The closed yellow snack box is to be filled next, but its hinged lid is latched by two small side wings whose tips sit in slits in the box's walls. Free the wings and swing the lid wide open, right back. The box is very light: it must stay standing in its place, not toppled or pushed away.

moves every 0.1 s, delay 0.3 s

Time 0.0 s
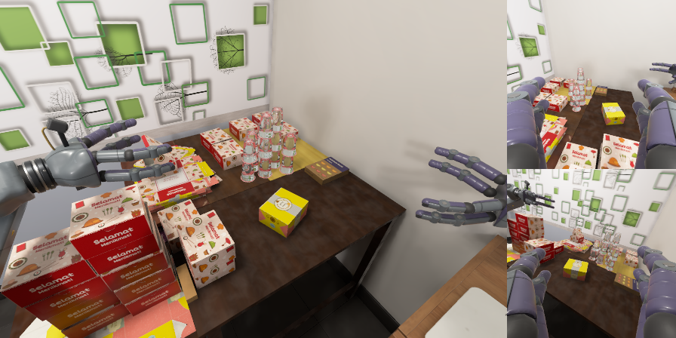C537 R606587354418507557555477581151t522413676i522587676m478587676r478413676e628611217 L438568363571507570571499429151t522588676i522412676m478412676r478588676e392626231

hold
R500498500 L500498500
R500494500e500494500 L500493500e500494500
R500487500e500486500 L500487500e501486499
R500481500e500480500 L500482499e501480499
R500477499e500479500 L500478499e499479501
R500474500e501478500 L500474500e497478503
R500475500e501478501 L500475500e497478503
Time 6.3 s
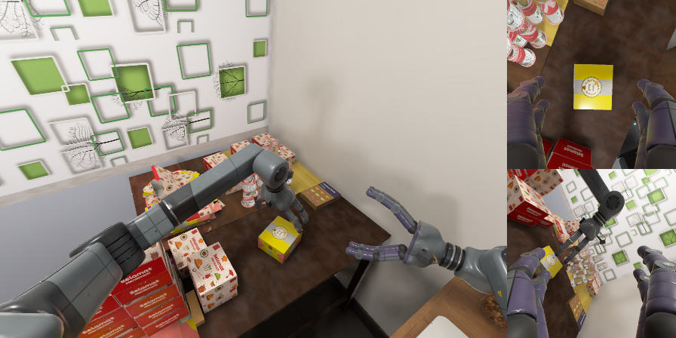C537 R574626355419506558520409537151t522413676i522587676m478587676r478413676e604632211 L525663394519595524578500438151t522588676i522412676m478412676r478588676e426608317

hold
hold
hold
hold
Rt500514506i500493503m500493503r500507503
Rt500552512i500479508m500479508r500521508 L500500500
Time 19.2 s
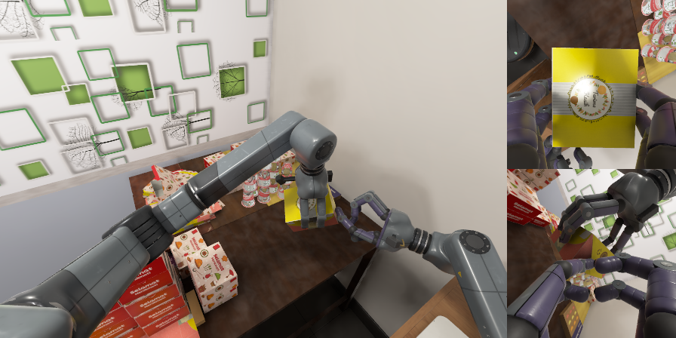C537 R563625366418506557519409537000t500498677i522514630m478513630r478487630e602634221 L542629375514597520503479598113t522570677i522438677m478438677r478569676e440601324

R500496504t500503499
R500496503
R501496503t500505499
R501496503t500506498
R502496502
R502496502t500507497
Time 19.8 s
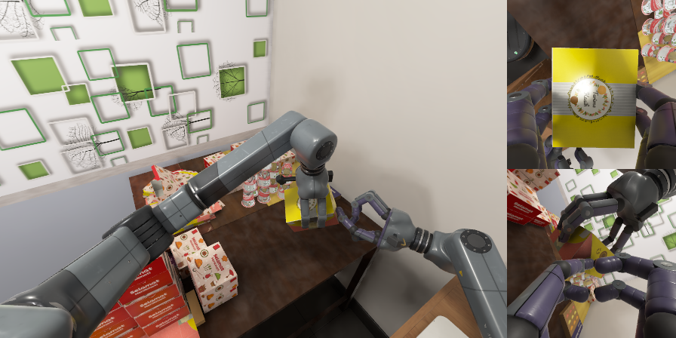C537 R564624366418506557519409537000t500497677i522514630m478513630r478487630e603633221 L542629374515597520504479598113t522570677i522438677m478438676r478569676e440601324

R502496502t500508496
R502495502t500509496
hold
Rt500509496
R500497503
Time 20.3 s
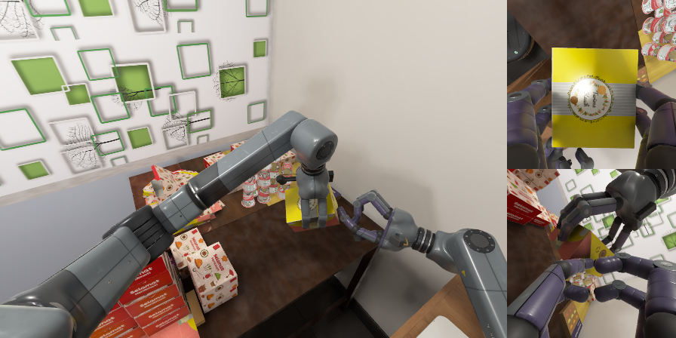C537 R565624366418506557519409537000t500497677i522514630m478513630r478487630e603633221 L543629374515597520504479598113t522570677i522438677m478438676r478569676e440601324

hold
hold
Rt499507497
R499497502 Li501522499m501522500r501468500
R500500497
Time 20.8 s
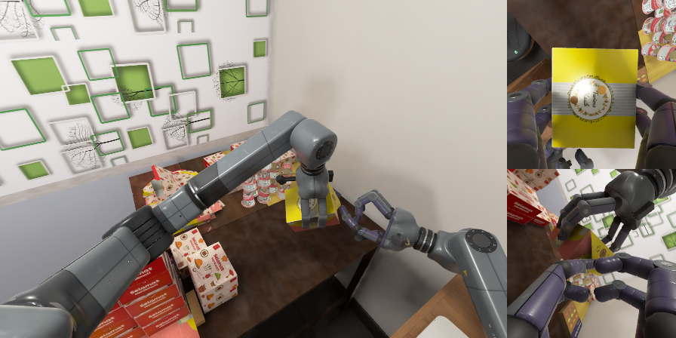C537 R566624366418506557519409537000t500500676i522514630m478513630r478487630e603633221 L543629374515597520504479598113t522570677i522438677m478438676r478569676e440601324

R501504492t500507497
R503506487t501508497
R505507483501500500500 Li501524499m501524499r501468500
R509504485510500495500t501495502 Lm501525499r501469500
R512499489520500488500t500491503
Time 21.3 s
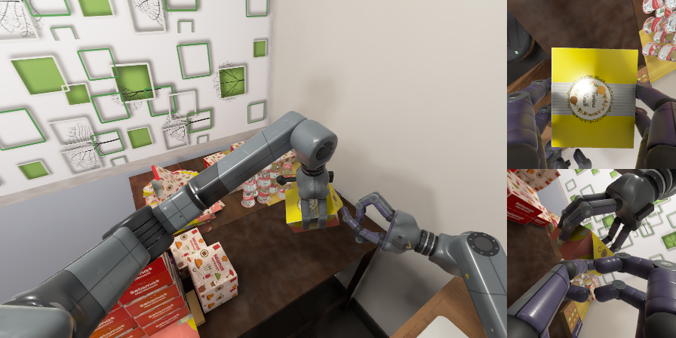C537 R566625363419505558520409536000t499506673i522514630m478513630r478487630e603633218 L543629373515597520505479598113t522568677i522437677m478437677r478567676e440601323

R511498492527500484500t500492503
R508498493529500483500 L500500500500499500500
R506499493530500483500t500498501 L500500501497493497500
R506498493530501482500 L499500501494486493500
R505499492530502482500 L499500501491478490500
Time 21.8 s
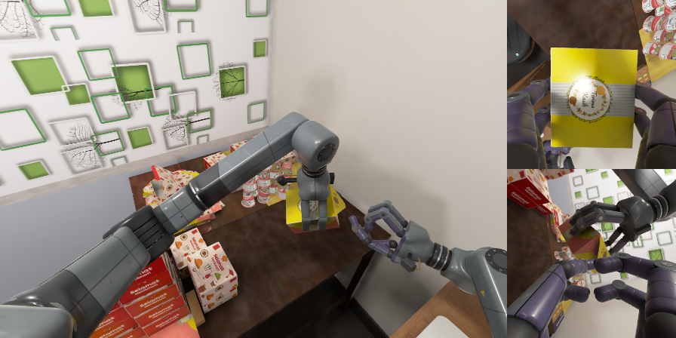C537 R571626357420501559502400505000t500501675i522514630m478513630r478487630e597636213 L543630373514597520506479598112t522568677i522436676m478436676r478567676e440601324

R504499492530502482500 L498500501488471489500
R502499491530503482500 L499500501485469488500
R500499491530503482500e485505496 L499501502484469489500
R496500493530504481500e485505497 L499501502484469490500
R494501496529505482500 L499500501483469491500
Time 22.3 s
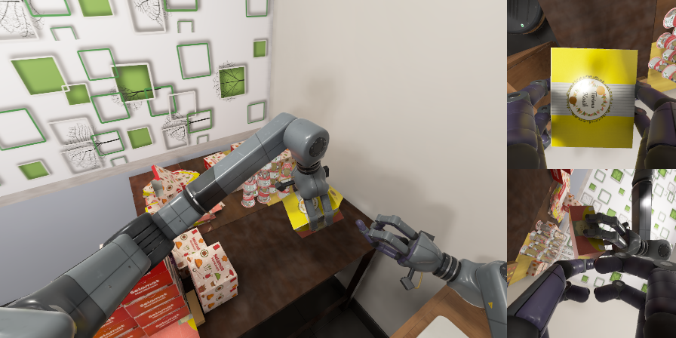C537 R574625352421493561466422447000t500500676i522514630m478513630r478487630e588640211 L543629373525596510461501592112t522568677i522436676m478436676r478567676e440607320

R492502499527504484500 L499500501482470492500
R493502502523504485500 L499500502481470493500e509513489
R495501503518504488500 L500501502479470494500
R497501502513503491500 L500502502478471495500
R498500501507501495500 L499501501478472496500
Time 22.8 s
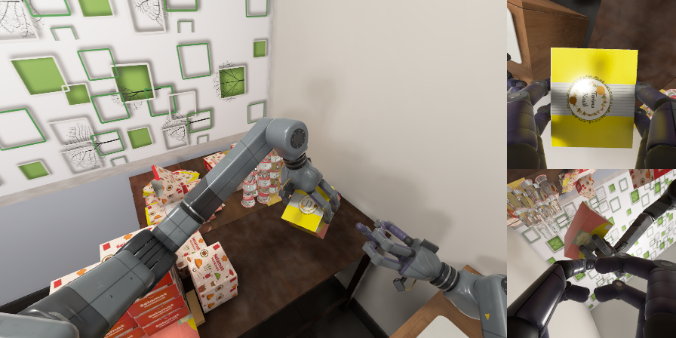C537 R572625350422486561445469423000t500500676i522514630m478513630r478487630e579643211 L543629374538592498423533554112t522568677i522436676m478436676r478567676e443614314

R499500500503500499500 L499501501478472497500
L499500501479475498500
L500500501481479498500
L500501501485483499500e509505494
R500499500 L500501501489488500500
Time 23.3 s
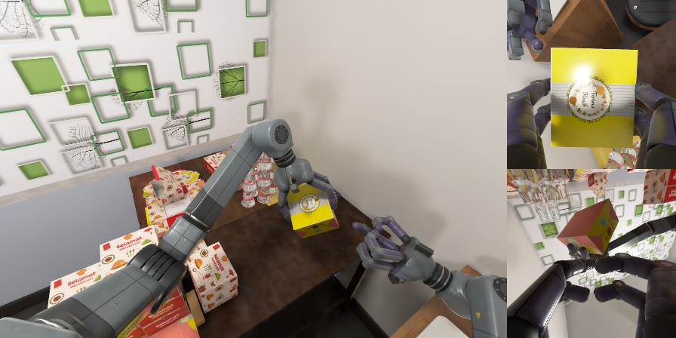C537 R570626351423484561440489421000t500500676i522514630m478513630r478487630e576643212 L543630374551584484414549483112t522568677i522436676m478436676r478567676e448619310

L500499500494494500500
L499499500498498500500
hold
hold
R495501505
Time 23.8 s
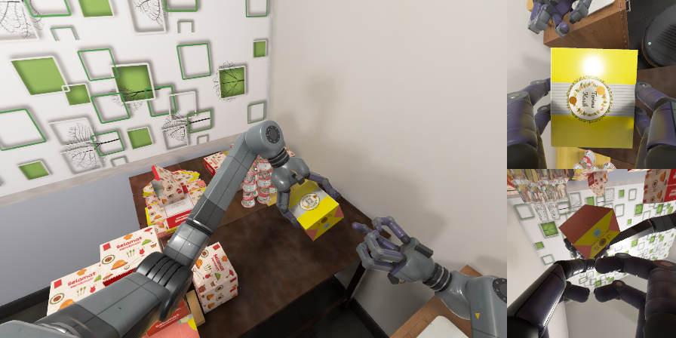C537 R570626351423484561440488421000t500500676i522514630m478513630r478487630e576643212 L543630374556580479421545458112t522568677i522436676m478436676r478567676e451621308

R489503511
R485503514 L500500500
R485503514
R488503513
R492502511500500500500
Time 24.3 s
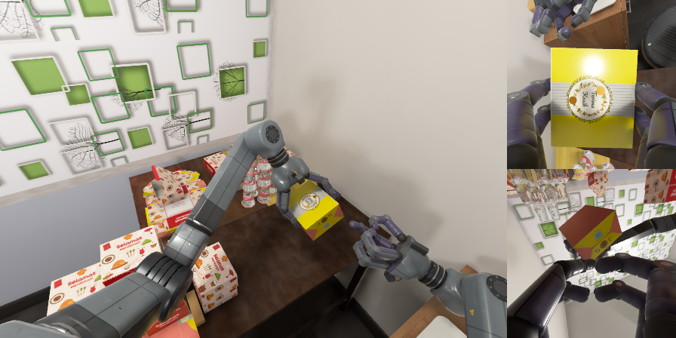C537 R566627355422484561440488421000t500500676i522514630m478513630r478487630e575644215 L543630374556580479421545459112t522568677i522436676m478436676r478567676e451621308

R494502508
R495501506
R497500504
hold
Rt500496502
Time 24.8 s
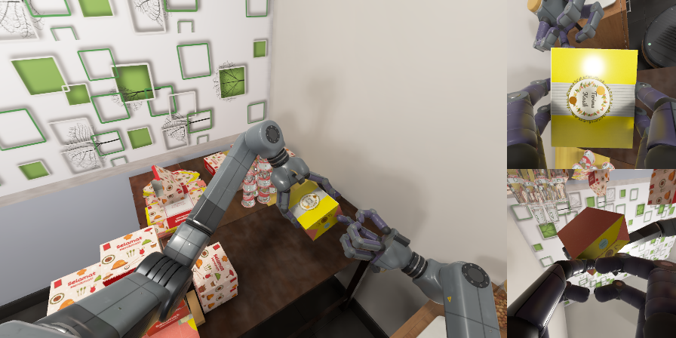C537 R562628360422484561440488421000t500502675i522514630m478513630r478487630e574644219 L543630375556580480421544458112t522568677i522436676m478436676r478567676e451621308

Rt500495503
R498500500
R494500498t501494503
R490500495t501493503
R488501495
R488501496
R487501496t501496502
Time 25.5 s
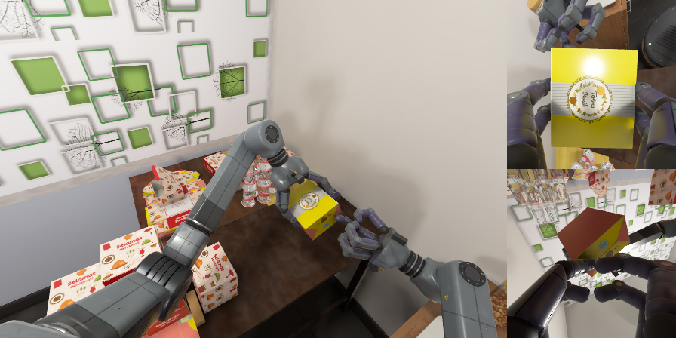C537 R561628360422484561440488421000t500502675i522514630m478513630r478487630e573644218 L543630375556580480421544458113t522568677i522436676m478436676r478567676e451621308

R487501497
Rt502500501
R491501500t502502500
Rt502503500
Rt502504500 Li501522500m501523500r501468500
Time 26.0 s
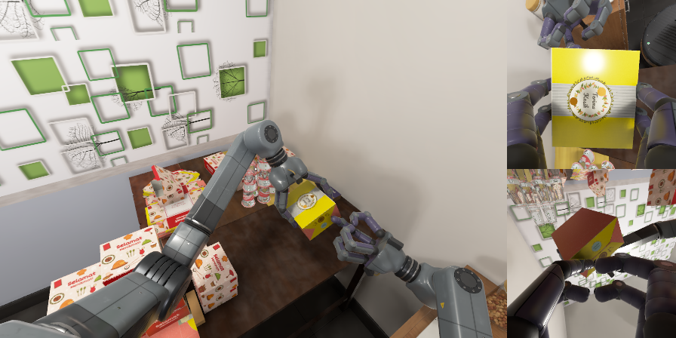C537 R557628357423483562439489421000t499495677i522514630m478513630r478487630e571644215 L542630375555581479420544460112t522570676i522438676m478438676r478568676e450620309

Rt502505500
R493501500t503505499
R493501499t503506499
R494501497
R494500496t503507498
R495500496
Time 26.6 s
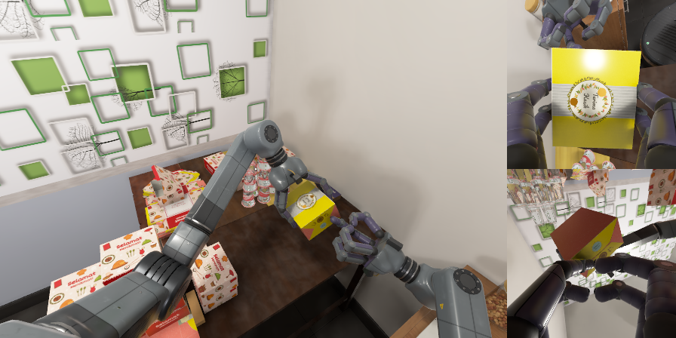C537 R557628357423483562439489421000t499496677i522514630m478513630r478487630e571644214 L542630375555581479420544460112t522570676i522438676m478438677r478568676e450620309

R495500497t504509497
R496500496t504511496
R496500496t504512496 L504499500
R496499496t503513495
R497499496t502513495
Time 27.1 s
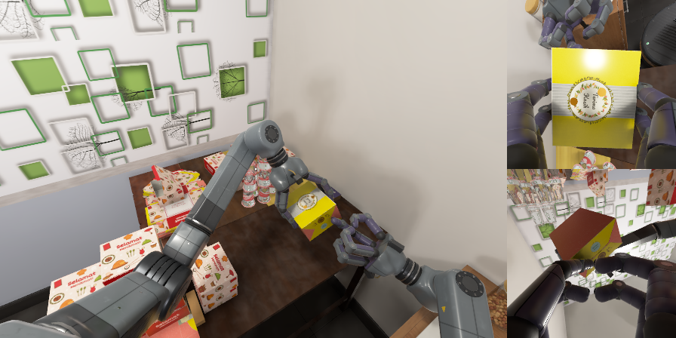C537 R557628356423483562439488422000t500495678i522514630m478513630r478487630e571644213 L542630374555581478420544461112t522570676i522438676m478438677r478568676e451620309

Rt502514494
hold
Rt501511495
R500500499t498495502
Rt497492503
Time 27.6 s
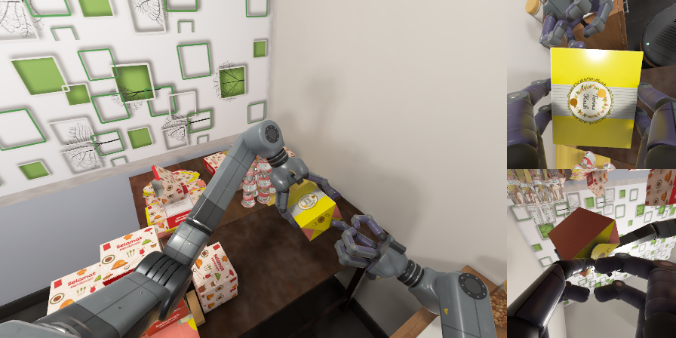C537 R557628355423484561440488421000t502505675i522514630m478513630r478487630e571644212 L543630374556580479420545460112t522569677i522438676m478437677r478567676e451620309

Rt498492503 L500500500500499500500i501524500m501525499
R501498499498502500500
R504494497495505499500
R507494499495505499500
R509496504
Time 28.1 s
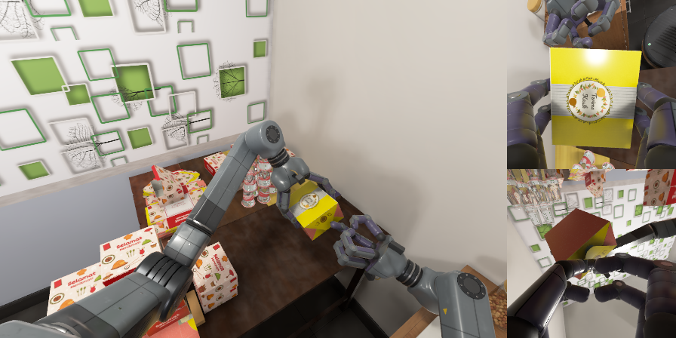C537 R557628354423484562439487422000t500500676i522514630m478513630r478487630e570644211 L543630374556580480421545458112t522569677i522437676m478437677r478567676e451621308

R508499508
R503501509
R498501507
R495501503
R493501499
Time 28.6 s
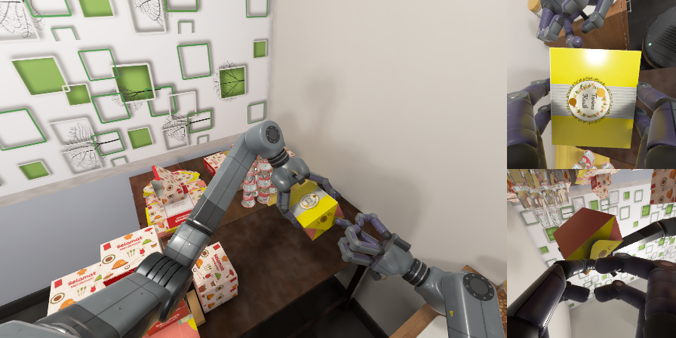C537 R561626356426488566436485425000t500500676i522514630m478513630r478487630e572644212 L543630374556580480421545458112t522568677i522437676m478437677r478567676e451621308

R493501498
R492501497
R492500497t501502500
R493500496t501504499
R494499496
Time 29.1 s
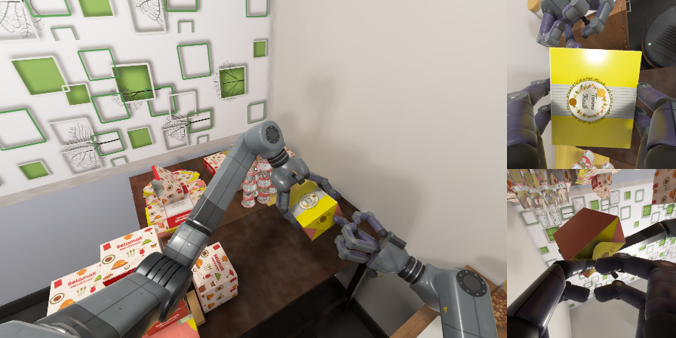C537 R558627357426488566435485425000t499498677i522514630m478513630r478487630e571644211 L543630374556580480421544459112t522569677i522437676m478437677r478567676e451621308

R496499496t502507498
R497499496t502509497
R498500496t502510496
R498499495t502511496
Rt502512495
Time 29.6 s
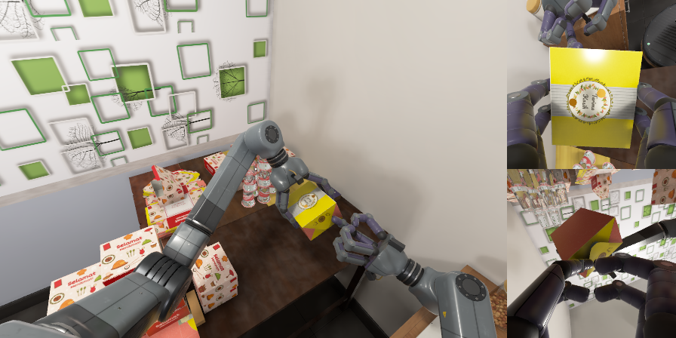C537 R557626355427488567435485426000t499494678i522514630m478513630r478487630e570644209 L543630374556580479420545460112t522569677i522438676m478437677r478567676e451621308

Rt502512495
Rt502511496
Rt502510496
R496500499t502510496
hold
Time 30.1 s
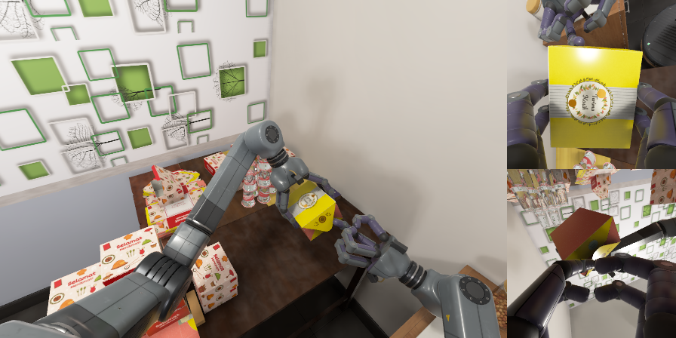C537 R558626354427488567435484426000t500499676i522514630m478513630r478487630e570644208 L543630374556580479420545460112t522569677i522438676m478437677r478567676e451620309

Rt503508497
hold
hold
R502500501500500498500
R508502502499500497500t502506498
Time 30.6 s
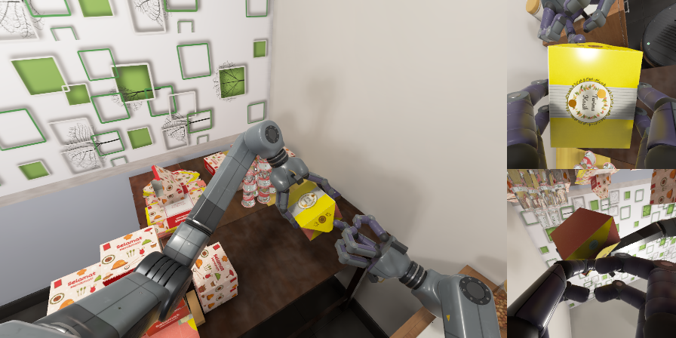C537 R558626354427488567435484426000t500502675i522514630m478513630r478487630e570644208 L543630374556580479420545460112t522569677i522438676m478437677r478567676e451620309

R508508500
R505514497t500501500
R499516493t499495502
R493513491t498493502
R488508492t498494502
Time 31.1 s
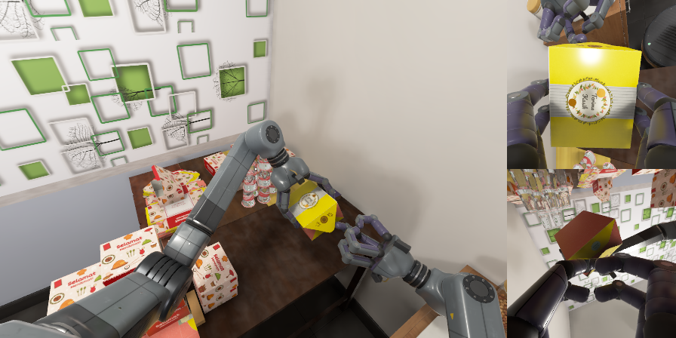C537 R561630354426490567435485426000t502507673i522514630m478513630r478487630e571644208 L543630374556580479421545459112t522569677i522437677m478437677r478567676e451621308

R488504494
R492498498
R496494500
R499492502500500500500
R500490502
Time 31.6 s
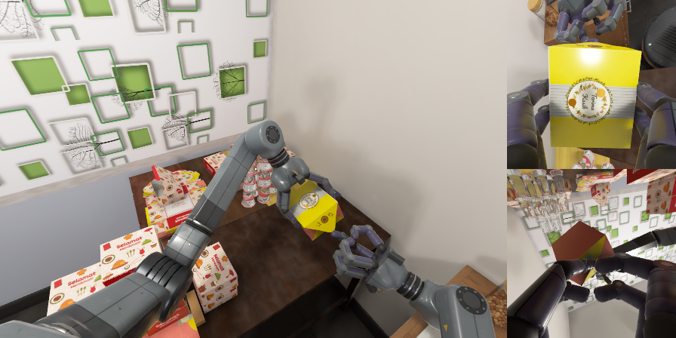C537 R556634351426490567434486426000t500500676i522514630m478513630r478487630e568644204 L543630374556580480421545458112t522569677i522437677m478437677r478567676e451621308

R501490502
R501490502
R500490503
R499490503
R499492502
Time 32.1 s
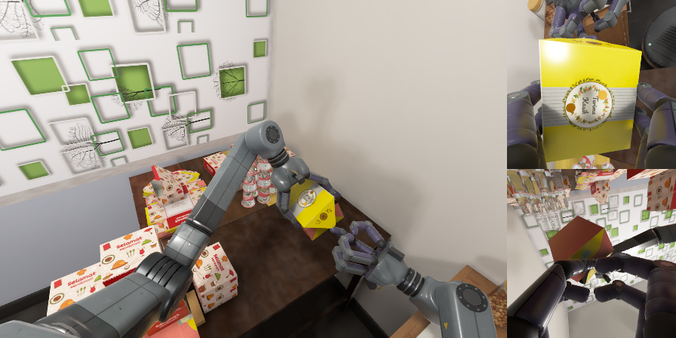C537 R556629352426490567434485426000t500500676i522514630m478513630r478487630e569644205 L543630374556580480421545458112t522569677i522437676m478437677r478567676e451621308

R500494500
R500497500
R500499500
hold
hold
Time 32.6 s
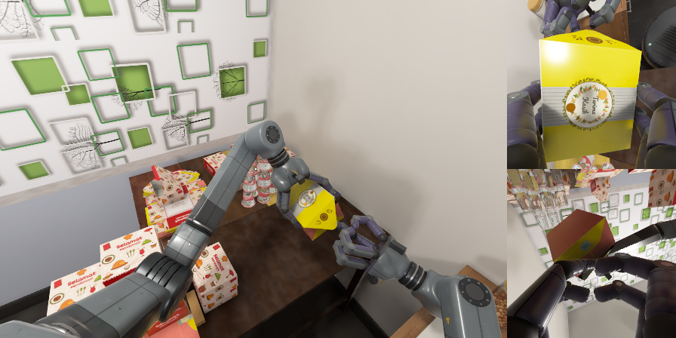C537 R556625352426490567434486426000t500500676i522514630m478513630r478487630e570644206 L543630374556580480421545458112t522569677i522437677m478437677r478567676e451621308

R506505501501499501500
R512510501501498502500
R513509493
R510503484 L500500500
R502496480
R494490483
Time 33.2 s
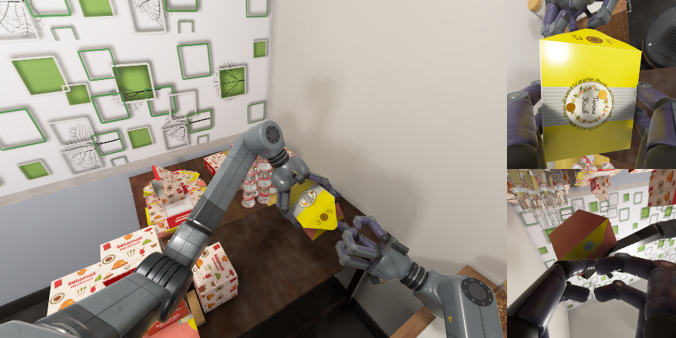C537 R559628352425488566436485425000t500500676i522514630m478513630r478487630e571644207 L543630374556580480421545458112t522569677i522437677m478437677r478567676e451621308

R488489492
R485490503
R488496510
R492501514
R494504515
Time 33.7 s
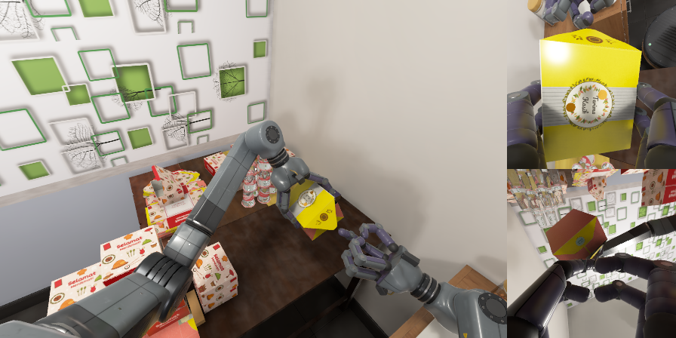C537 R557624346425489566436485425000t500500676i522514630m478513630r478487630e569643201 L543630374556580480421545458112t522569677i522437677m478437677r478567676e451621309

R496504514
R497503508
R500500501500500500500
R505496491
R510494484
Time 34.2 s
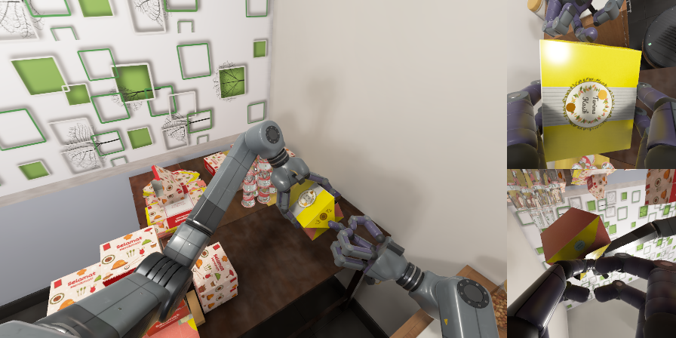C537 R553625353425488565436485424000t500500676i522514630m478513630r478487630e569644207 L543630374556580480421545458112t522569677i522437677m478437677r478567676e451621308

R507496488
Lm500524499r500468500
hold
R500500501
R501501500500500501500
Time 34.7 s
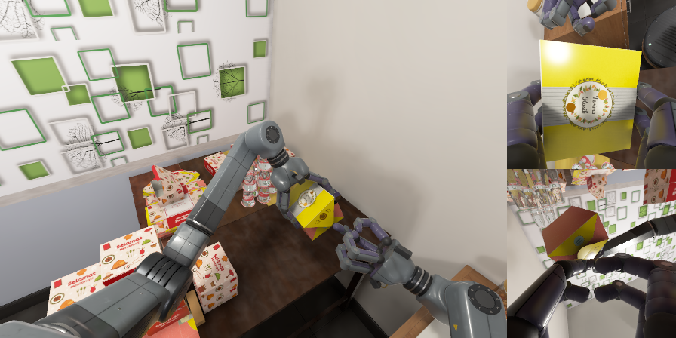C537 R556623348425488565436485424000t500500676i522514630m478513630r478487630e569644204 L543630374556580480421545458112t522568677i522437677m478437677r478567676e451621309

R506506496498500502500
R511511494495499503500 L500500500501501500500
R510514497489498507500 L498502503506508499500
R507515501483498511500e513498498 L495504506512515498500
R504516504481498512500 L492507508517521498500
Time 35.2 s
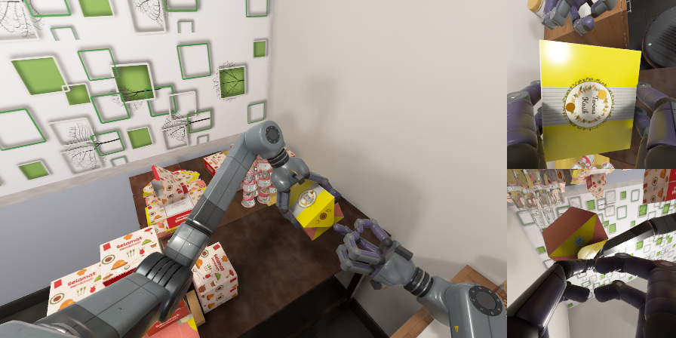C537 R558625347425489566437482425000t500500676i522514630m478513630r478487630e570643203 L543630374556580480421545459112t522568677i522437677m478436677r478567676e451621308

R503516505481498511500 L491509509521527498500
R502515505481498511500 L492511509522529498500
R502515505481499512500 L493512509522530498500e490496504
R501516506481499512500 L493512508521530498500
R500515507481499511500 L493512508521530499500
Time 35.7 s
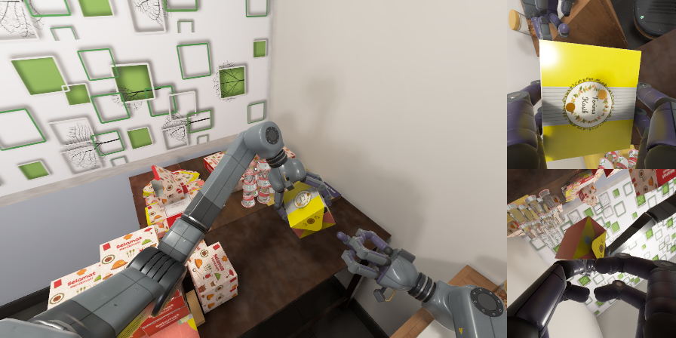C537 R561635349424496565448444436000t500500676i522514630m478513630r478487630e576642203 L539635379551585484416553512112t522568677i522437677m478436677r478567676e445618311

R500515507481500511500 L492513508521531500500
R500515507481500511500 L493514507520531500500
R500515507481501512500 L494514506519531500500
R500514507481501512500 L495514506519531501500e493497502
R499515507481501511500 L495514506519532501500e494497502
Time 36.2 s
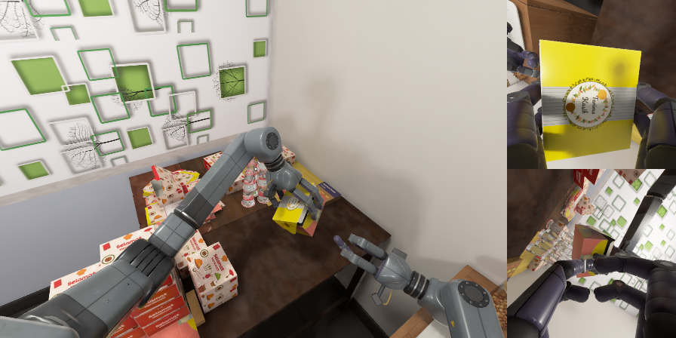C537 R561643352424502565463417459000t500500676i522514630m478513630r478487630e581642206 L535641383545589490439539569112t522568677i522437677m478436677r478567676e439615314

R499515507481501511500 L495515506518532502500e493496502
R499515507480502511500 L495514506518532503500e493495503
R498514508480502511500 L495515505517533503500e493496503
R498514508481502511500 L495515505516533503500e493496503
R498514507481503511500 L496515504516533504500e494496502
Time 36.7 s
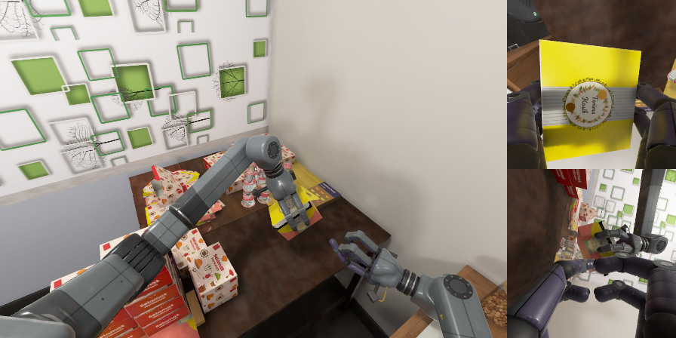C537 R561652357424510564485401498000t500500676i522514630m478513630r478487630e584641209 L532650387537593497499503600112t522568677i522437677m478436677r478567676e435613315

R498515507481503511500 L497515504516533504500
R498515507481503511500 L496516504515533505500
R498514508481504511500 L496516504514534506500
R498515508481504511500 L497516504514534506500
R497515507481504511500 L497516503513534506500
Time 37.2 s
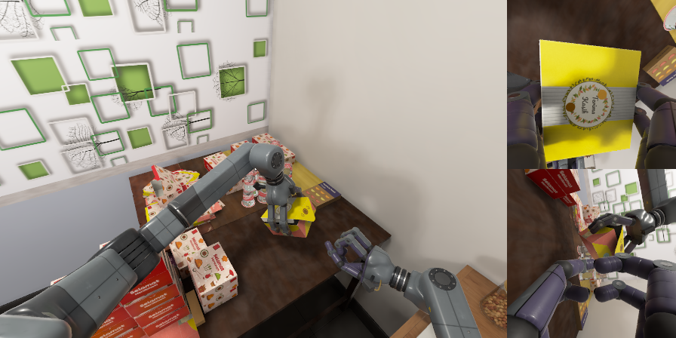C537 R560660361424516563505405531000t500500676i522514630m478513630r478487630e586641214 L530658390531595503554479582112t522568677i522437677m478436677r478567676e431610317

R497514507481505511500 L497517503513534506500
R497515507481505510500 L497516503512534507500e499498501
R497514507481505510500 L498516502511534508500
R497514507481506510500 L499516502511534508500
R497515506481506511500 L499517502511534509500
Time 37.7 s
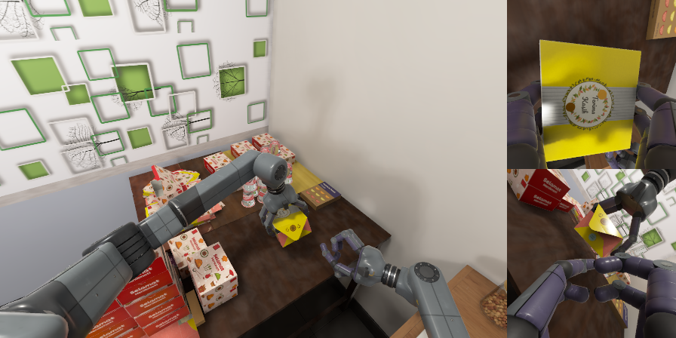C537 R558669365425523562527426561000t500500676i522514630m478513630r478487630e587641219 L528668392523597510594475525112t522568677i522437677m478436677r478567676e430608318

R497515506481506511500 L498517501510534509500
R496515506482506510500 L498517502509533509500
R496515506482507510500 L498525502507525507500
R496514506482507510500 L498533502504516505500
R496513505483507509500 L498532501502508503500
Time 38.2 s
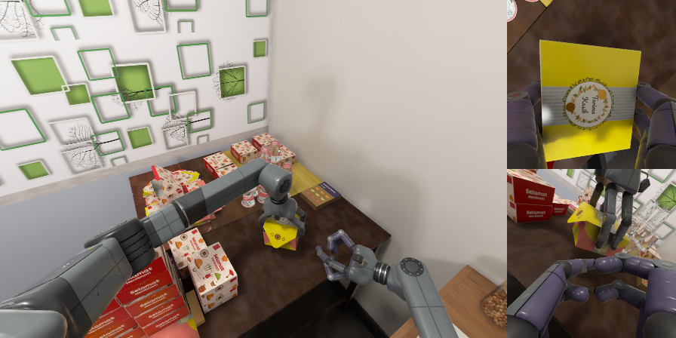C537 R556678369426531559548463579000t500500676i522514630m478513630r478487630e586641224 L526678393515597517588495452112t522568677i522437677m478436677r478567676e431605320

R497512504485506507500 L499525501
R498509502489505506500 L500518500e504508494
R498506501492503504500 L500512499500500499500
R498504500496502502500
hold
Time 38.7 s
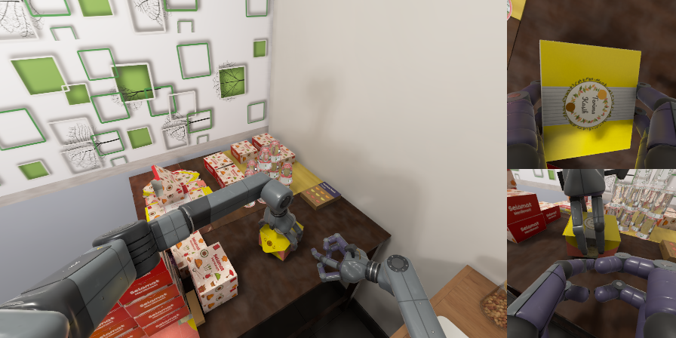C537 R555685371427536558561496579000t500500676i522514630m478513630r478487630e585641227 L526693394512597518580501439112t522568677i522437677m478436677r478567676e435608318

L500500500
R500499500
Rt500499500m500500501r500500501
Rt503487505i500504513m500504513r500496513
Rt509461509i500523536m500523536r500476536
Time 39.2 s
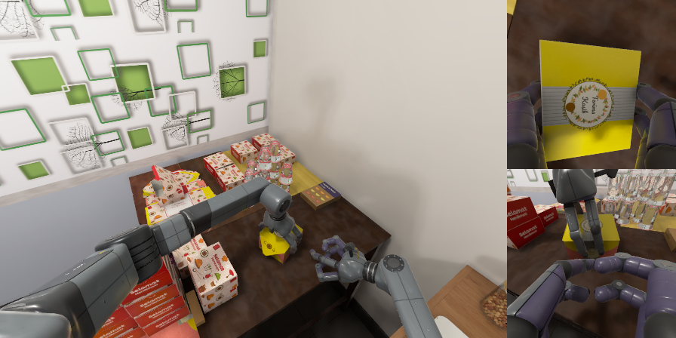C537 R554686371428537558563500578000t500500676i522514630m478513630r478487630e584641228 L526695394513597519579501439112t522568677i522437677m478436677r478567676e435609318

Rt515436505i500554544m500554544r500446544
Rt515433496i500567529m500567529r500433529
Rt510458493
Rt507476493i500524499m500524499r500476499
Rt505490496
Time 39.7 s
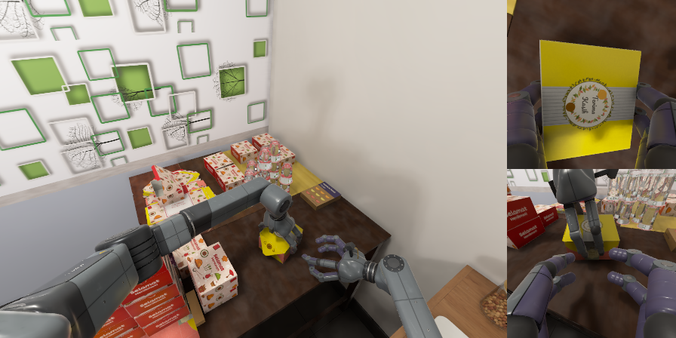C537 R554686371428537558563500578108t514437683i522564677m478563677r478436677e585641228 L526695394513597519579501439112t522568677i522437677m478436677r478567676e435609318

R500500500t503493497
hold
Rt500499500
R499501501t500501500 Lt500492501i500515501m500515501r500481502
R497503503501500501500 Lt500499500i500503500m500503500r500497500
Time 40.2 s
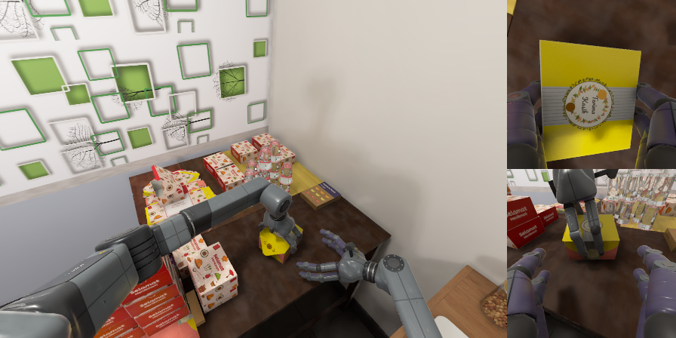C537 R554686371428537558563500578151t522412676i522588676m478588676r478412676e585641228 L526695394513597519580501439112t522568677i522437677m478436677r478567676e435609318

R494504504502500503500 Lt500501500i500499500m500499500r500501500
R493506505502500503500 Lt500502500i500498500m500498500r500502500
R494507505503500503500 Lt500503500i500497500m500497500r500503500
R494507506503500504500 Lt500505500i500493500m500494500r500505500
R493507506503500504500 L500495500t500514499i500484500m500485500r500514500
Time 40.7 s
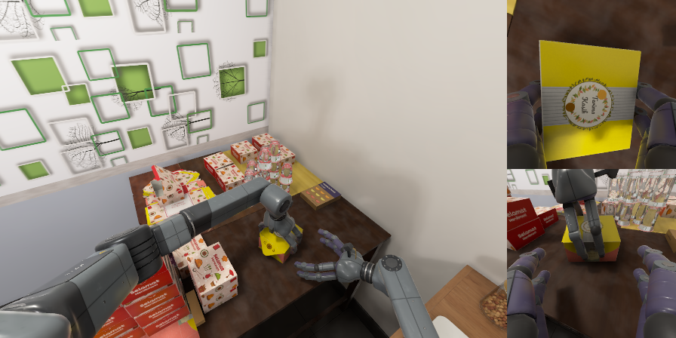C537 R552688373426534559562500578151t522413676i522588676m478588676r478412676e583641230 L526695394513597519580501439117t522570677i522434676m478433677r478569676e435609318

R493507506502500503500 L499485500t500512500i500481500m500482500r500516500
R493507505502500503500 L498472501m500487499
R493506505503500503500 L498460502t500504500m500494499
R493507505503500503500 L497457503500496501500
R493506506503500503500 L497465502498486501500
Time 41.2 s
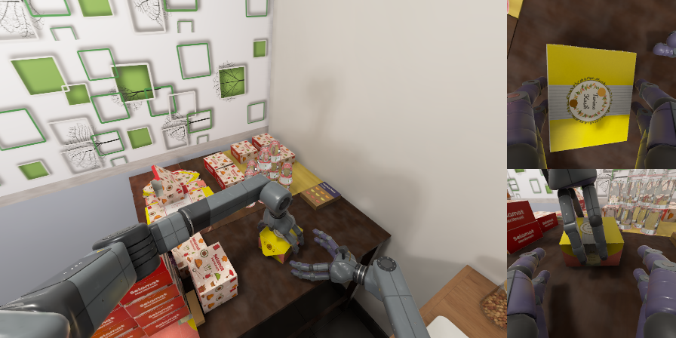C537 R548692376424526560562500578151t522413676i522588676m478588676r478412676e579641235 L525688394513597519580501439151t522585677i522413676m478414676r478587676e433607319

R493506507502500503500 L497475503498476502500
R492506507502500503500 L498482503498469502500
R492504507502500503500 L499484503499467502500
R492503506502500503500 L498485503500466502500e517498503
R491502506502500502500 L496486503501465503500e517499502
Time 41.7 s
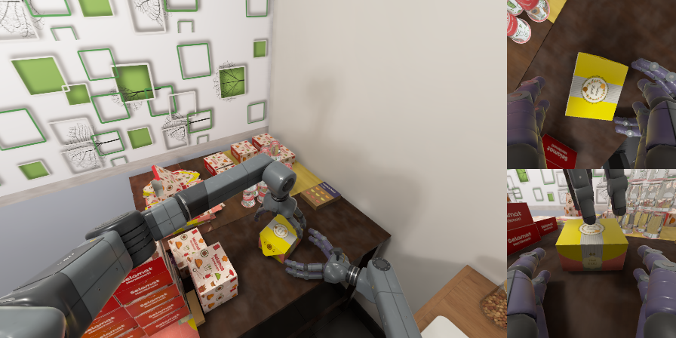C537 R544695380423518561562500578151t522413676i522588676m478588676r478412676e575641242 L523671396505598520595502469151t522588676i522412676m478413676r478588676e433602322

R492501507 L496487503503466502500
R492501507 L495487505504466502500
R492500506 L494488506505466502500e513488507
R493500505 L493491506506468502500e511484509
R495501504 L493494507506471502500e509484508
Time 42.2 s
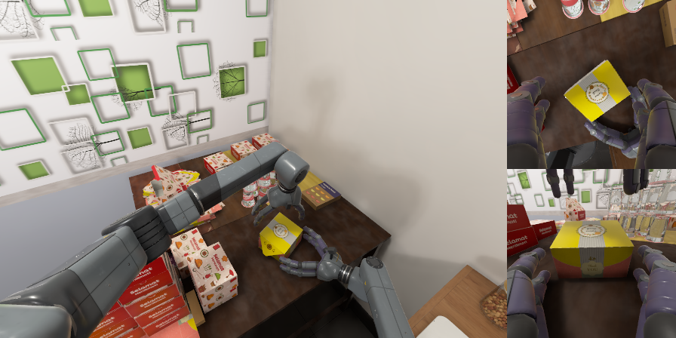C537 R539696384422513561562500578151t522413676i522588676m478588676r478412676e572639247 L520663398486597521592504540151t522587676i522412676m478413676r478588676e441600324

R496501502 L493498506505476501500e508488506
R498500501 L494500505505482501500e506490505
L496501503504488501500e504491504
L499500501502494500500
hold
